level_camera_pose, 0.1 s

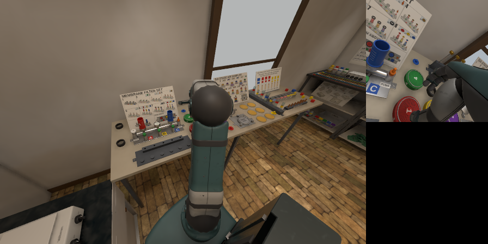R 55 506 686, 0 100 0, 2 0 100, 56, tips 15 11 124, 23 82 125, 6 82 125. Base. Head -38 41. Camera 709, 0 65 76, 100 0 0
R514627422500600500502500600056t500500500i500500500m500500500 B500500500 E500500

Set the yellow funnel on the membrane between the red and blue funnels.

R525633417500600500510500600056
